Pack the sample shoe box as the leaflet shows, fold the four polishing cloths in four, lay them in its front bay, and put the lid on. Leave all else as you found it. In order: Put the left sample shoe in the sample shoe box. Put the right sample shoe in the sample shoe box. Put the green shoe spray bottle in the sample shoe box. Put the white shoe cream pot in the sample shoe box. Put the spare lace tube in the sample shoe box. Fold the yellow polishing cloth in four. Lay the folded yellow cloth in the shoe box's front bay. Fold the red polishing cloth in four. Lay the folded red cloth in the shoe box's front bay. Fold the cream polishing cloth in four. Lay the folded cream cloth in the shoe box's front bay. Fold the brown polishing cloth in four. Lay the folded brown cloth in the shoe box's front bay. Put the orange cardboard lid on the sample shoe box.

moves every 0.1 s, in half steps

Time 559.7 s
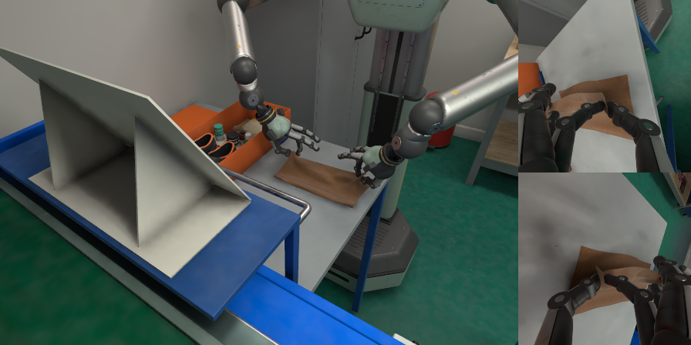C538 R521663485556582492580443482000t500489644i523577645m500505644r477578645e474560554 L566662451474582551542557430000t500509644i523423645m500494645r477423646e649567431

R511524517e504510497 L510524514
R510522516 L509524514
R506518510 L506518510
R505514507 L505512507
L503504504
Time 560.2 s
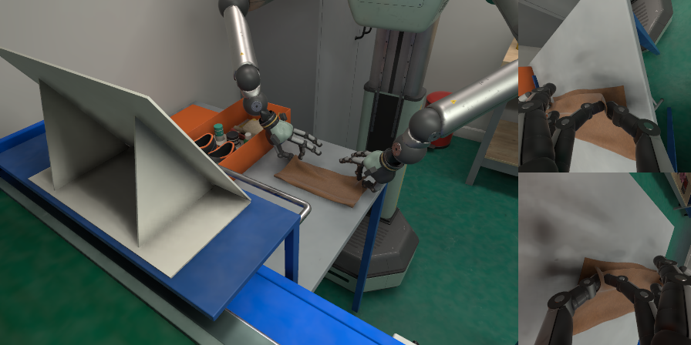C538 R523669488556582492581443482000t500489644i523577645m500505644r477578645e474563554 L568668454474582551542557430000t500509644i523423645m500494645r477423646e649570433

hold
L501498503
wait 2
R500502504 L501502503
R502504505501498498500 Lt500494498i500499500r500499499
L503502504t500496499i500494498m500507497r500493496
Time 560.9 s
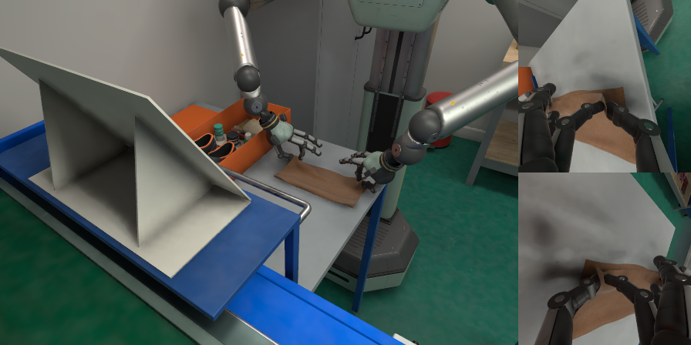C538 R523670488557582493580443483000t500489644i523577645m500505644r477578645e475563554 L568669455474582551542557430000t500509644i523423645m500494645r477423645e649571433

R501498503500500500500 L501500503t500501500i500486493m500500499r500484491
Rt500504499i500507497m500495498r500506497 Lt500504501i500481489m500495501r500483490
Rt500500501i500514493m500501500r500517490 Lt500504501i500484489m500495501r500486491
Rt500498501i500518489m500506502r500518489 Lt500504501i500488491m500495501r500489492
Rt500497501m500507502r500513491 Li500495496r500492493
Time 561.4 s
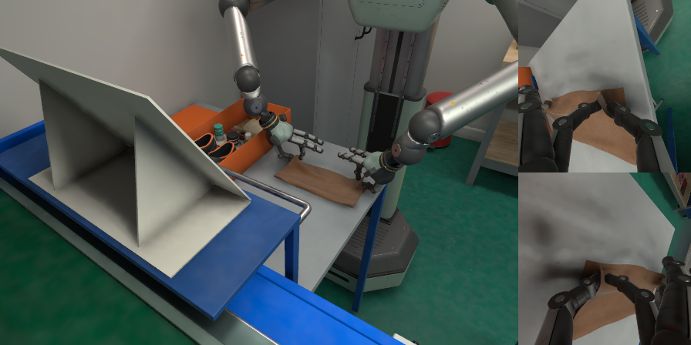C538 R523670488557582493580443483001t500489644i523590639m500508645r477591638e475563554 L568669455474582551542557430007t500513645i523402634m500489646r477402633e649571433

Rt500495501i500512491m500507502r500511491 Lt500503500m500497500r500495496
Rt500496500 Li500497497
Ri500505496m500502500 Lm500499500
Ri500503498 Lt500502500m500498500
Rt500498500m500502500 Lt500502500
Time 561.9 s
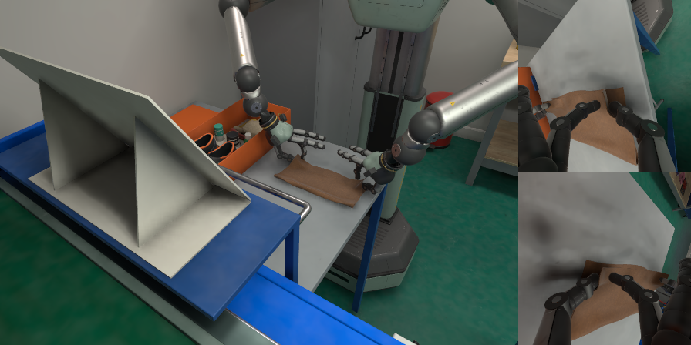C538 R523669488557582493580443483012t500484645i523602630m500514647r477602629e475563554 L568669455474582551542557430012t500516645i523398629m500486646r477397629e649571433

Rm500502500
hold
Rt500498500m500501500 Lt500502500m500498500
Rt500497500m500502500 Lt500503500m500497500
Rm500502500 L504498502m500498500
hold
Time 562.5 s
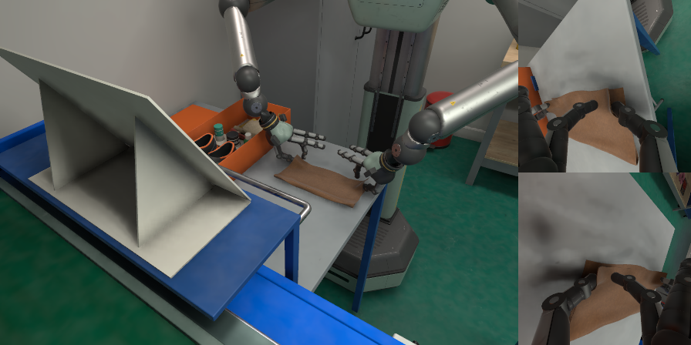C538 R523670488557582493580443483019t500481645i523603629m500517647r477602629e475563554 L568669455474582551542557430019t500519645i523397629m500482646r477397629e650571433

Rm500501500 L502498501t500502500m500498500
Rt500498500m500503500 Lt500502500
Rm500502500 Lm500498500
hold
R501498503t500499500m500501500 Lt500502500m500498500
R497498505t500498500m500502500 L504496500
R492496507m500501500 L511496497
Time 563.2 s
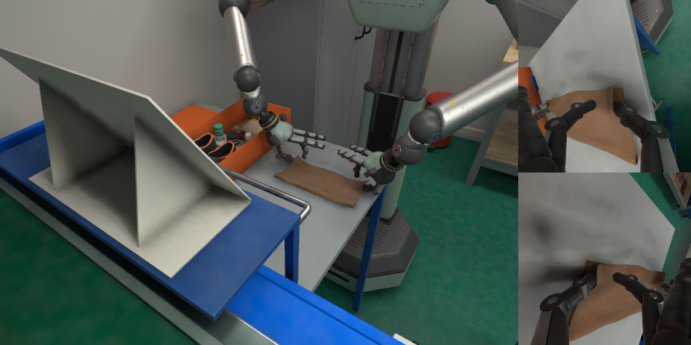C538 R522669489557582493580443483024t500478645i523603629m500520647r477602629e474563555 L568669454474582551542557430025t500522645i523397629m500479646r477397629e650571433

R480496517t500497500m500502500 L523496490t500502500m500498500
R471494525t500499500 L535494485e519484494
R474492525499500502500t500498500m500502500 L533492484t500502500m500498500
R482488518497500501500t500499500 L524488488497500501500
R486482510496500503500t500498500m500502500 L514482494495500502500t500502500
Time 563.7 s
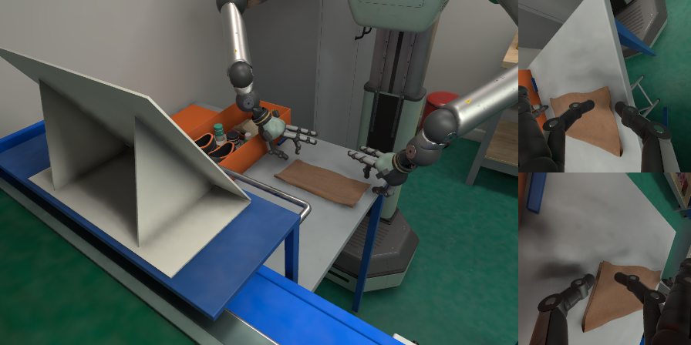C538 R516668493556582492581443483029t500476645i523603629m500522647r477602629e472561560 L575667451474582550542557429030t500524645i523397629m500477647r477397629e656567432

R491472504493500505500t500499500m500501500 L509472496494500503500m500499500
R495466504493500505500t500498500m500501500 L505466498493500505500m500499500
R500464504494500503500t500499500 L504464497493500505500
R500468500495500504500 L503468499
R500476500 L502476501499500502500
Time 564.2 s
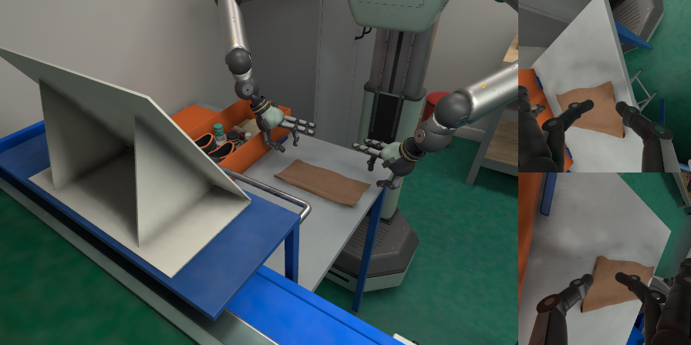C538 R514660494553584487583446486032t500474645i523603629m500524647r477602629e469556566 L576659449471584546540554426032t500526645i523397629m500476647r477397629e662563431

R500488500 L500488500499500502500
hold
hold
R501498503 L501498503
Rt500499500m500501500
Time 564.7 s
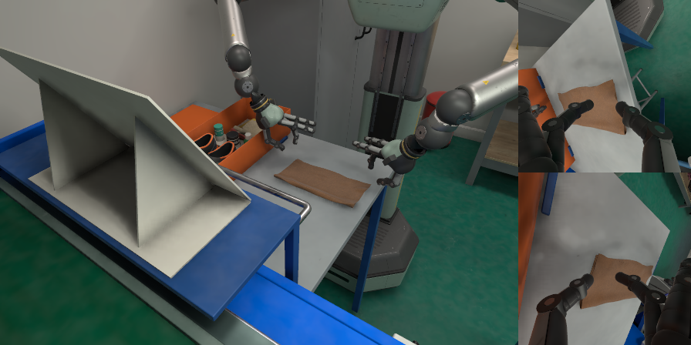C538 R514658493553584487583446486032t500474645i523603629m500524647r477602629e469556567 L576658449470584545540554426032t500526645i523397629m500476647r477397629e663563431

R505494498501502503500t500498500m500502500 L504492497496504500500
R508488493502504505500t500499500m500501500 L505486494493508501500
R511484488503508511500t500497500m500503500 L508480489488512501500
R513482484506510514500t500499500m500501500e502482474 L512476486486516502500
R517480480506512514500t500496500m500504500 L514470482484520501500
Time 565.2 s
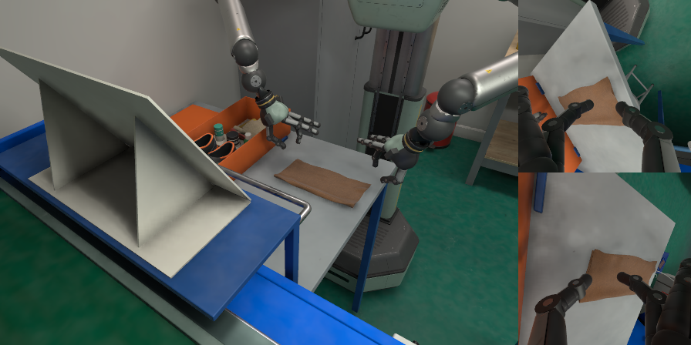C538 R516655490544589487586454479037t500472645i523603629m500526647r477602629e469553564 L578653446474588540531547417032t500526645i523397629m500476647r477397629e663559430

R520480479508512515500t500499500m500501500 L515470481482520500500
R520484479510512516500t500496500m500504500 L515470481479520501500
R519484476510514516500t500499500m500501500 L514470482479522501500
R521486477508514515500t500496500m500504500 L513470484481522501500
R523490478507514517500t500499500m500500499 L515472485481522501500
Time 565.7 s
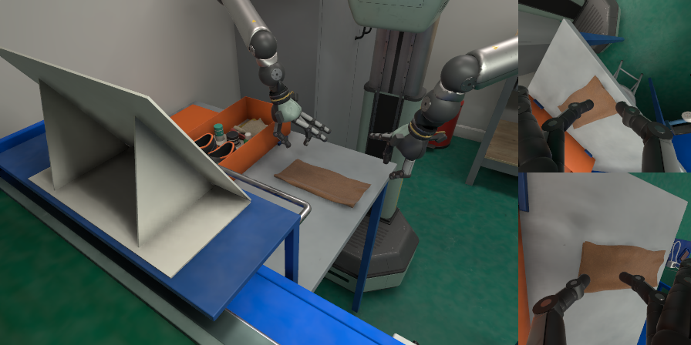C538 R521651483529595490588469464044t500469645i523603629m500530647r477602629e472551554 L582645440480594528512531406032t500526645i523397629m500476647r477397629e665552429

R523492478509514518500t500496500m500504500 L515472485481522501500
R524492476510512516500t500499500m500501500 L515474485480522499500
R522496475506512514500t500496500m500504500 L513476484483522498500
R523500478505510512500t500499500m500501500 L512476486484524496500
R522502480506508510500t500496500m500504500 L513476489485524494500
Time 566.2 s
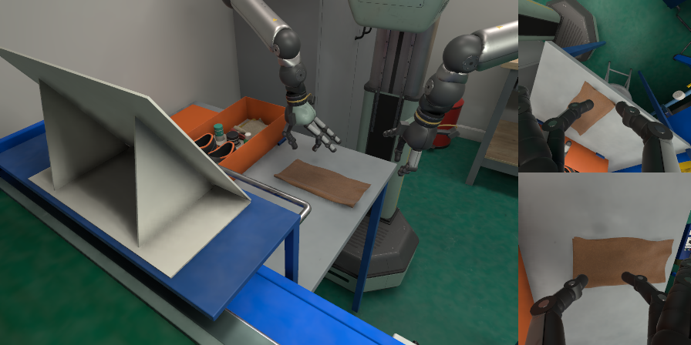C538 R527651477515599494587484453050t500466645i523603629m500533647r477602629e478550539 L586639435486598516491515402032t500526645i523397629m500476647r477397629e665546428

R523504478504508509500t500499500m500501500 L512476490488526494500
R524508476502508510500t500495500m500504500 L511478488488526494500e484476496
R525512477502508510500t500499500m500501500 L511480488488524494500e479466493
R525514477504508509500t500496500m500504500 L513480489488524494500e480460494
R525516477503506508500t500499500m500501500 L512480490488526494500e479458498
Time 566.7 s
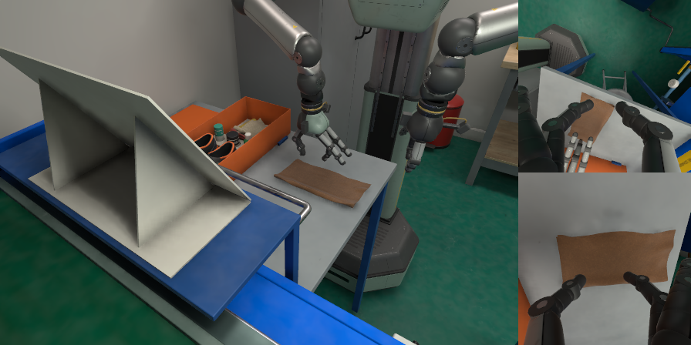C538 R533654469506600497584493446057t500462645i523603629m500536647r477602629e487552527 L589633431495600507468505405032t500526645i523397629m500476647r477397629e662538428

R525516479503506508500t500495500m500504500 L511482492489524492500
R522516484503506506500t500498500m500501500 L510484494490520493500e480476499
R516512486502504505500t500495500m500504500 L505486496493516496500e489480499
R511510492500504504500t500493500m500507500 L504492500495510497500
R506504497t500490500m500510500 L504496502496506498500
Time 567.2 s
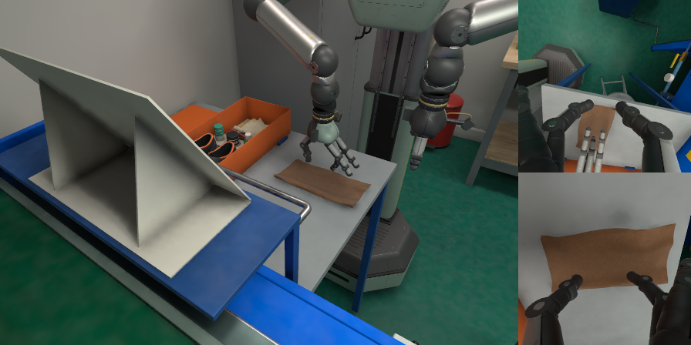C538 R538658465501600499582499442068t500456645i523603629m500542647r477602629e496554519 L591631429499600501454500411032t500526645i523397629m500476647r477397629e659532427

Rt500489500m500511500 L501496503498502499500
Rt500490500m500509500
hold
hold
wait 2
R498498504
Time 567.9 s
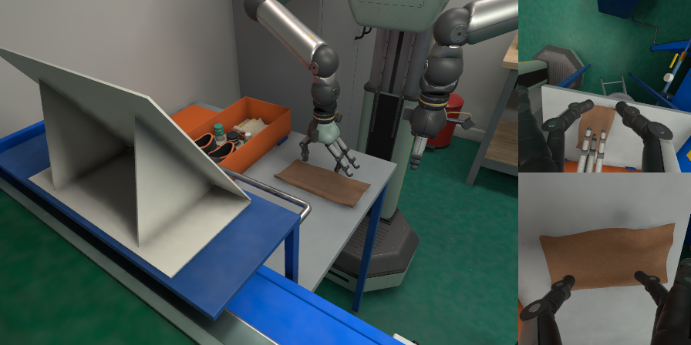C538 R538658465501600499582498442090t500446645i523603629m500553647r477602629e496555519 L591631428500600500454500411032t500526645i523397629m500476647r477397629e659532427

hold
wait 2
Rt500499500i500498501m500502500r500499501
Rt500494501i500492506m500507500r500493506
Rt500488501i500483512m500514500r500482512
Rt500485501i500477514m500517500r500476515
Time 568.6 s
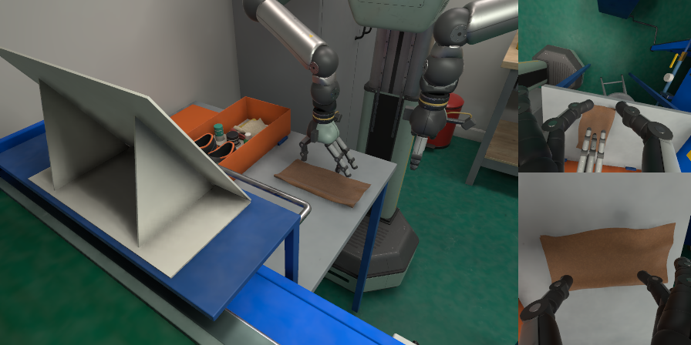C538 R538658465501600499582498442102t500440646i523595635m500560647r477595635e496555519 L591631429500600500454500411032t500526645i523397629m500476647r477397629e659532427

Rt500486499i500479511m500510500r500479511
Rm500508499r500487506
Rt500494499i500494503r500494503
Rt500496499
hold
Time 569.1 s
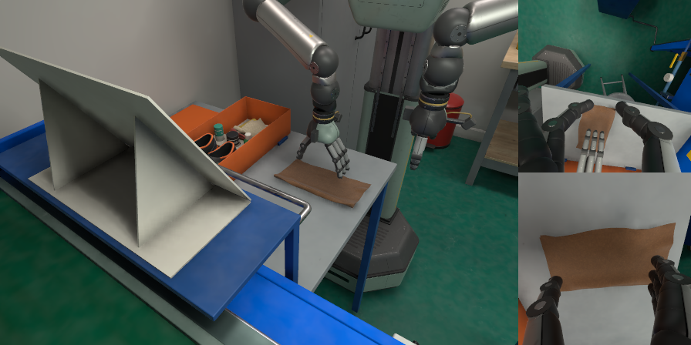C538 R538658465501600499582498442126t500425645i523574647m500574646r477574646e496555519 L591631429500600500454500411032t500526645i523397629m500476647r477397629e659532427

Rt500501500i500498500m500499500r500498500
R499500502t500501500
R499504502t500503500i500497500m500496500r500497500
R500508504t500502500i500499500m500498500r500499500
R500508504t500505502i500498501m500497501r500497501
R501508503t500502500i500498500m500498500r500497500
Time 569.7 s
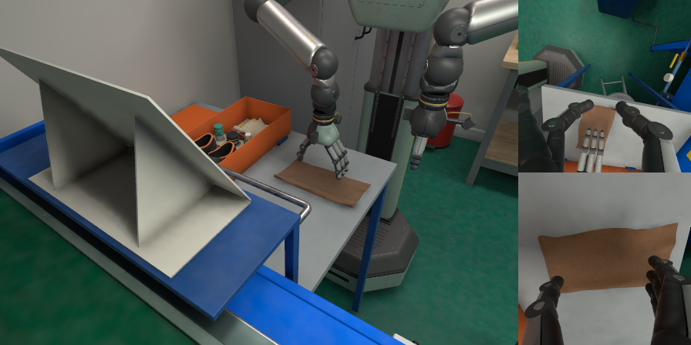C538 R538660465501600499582498442125t500428646i523571647m500570647r477571647e496556519 L591631428500600500454500411032t500526645i523397629m500476647r477397629e659532427

R501510503t500504500i500496500m500495500r500496500
R501512503t500502499r500496500
R501510503t500505499i500495499m500496499r500494499
R499510502t500507500m500496500r500496500
R498510504t500510500i500494500m500493500r500495500
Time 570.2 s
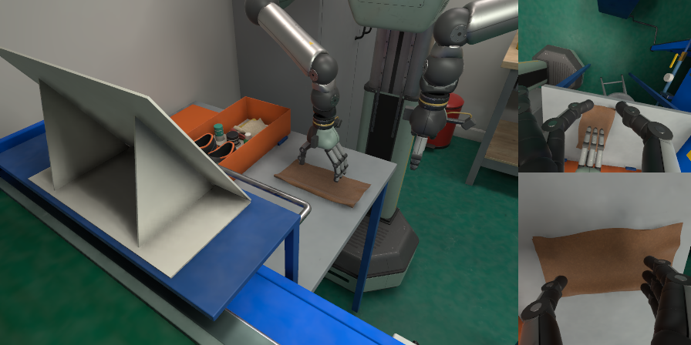C538 R538663465501600499582498442111t500435645i523564647m500563647r477563647e497558518 L591631428500600500454500411032t500526645i523397629m500476647r477397629e659532427

R500510504t500509500i500495500r500495500
R501510503t500507499i500493500m500493500r500492500
R499510502t500506499r500496500
R499510502t500505500i500494500m500493500r500495500
R501510503t500506500i500495500r500496500
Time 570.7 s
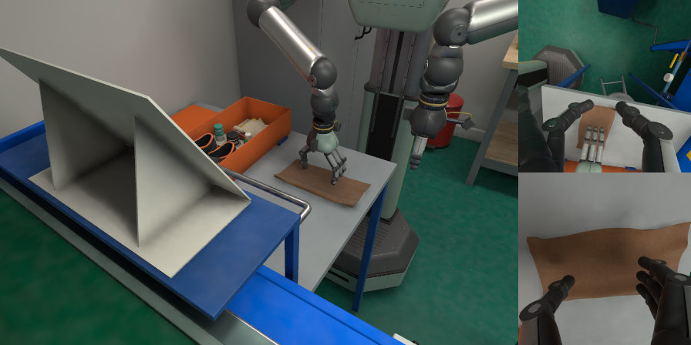C538 R538666465501600499582498442091t500446645i523556646m500554647r477556647e498559518 L591631429500600500454500411032t500526645i523397629m500476647r477397629e659532427

R501510503t500506500i500492500m500493500r500493500
R501510503500500500500t500507500i500495500r500491500
R501510503t500507500i500493500m500493500r500489500
R499510502t500506500i500495500r500495500
R499508502t500506500i500492500m500495500r500495500
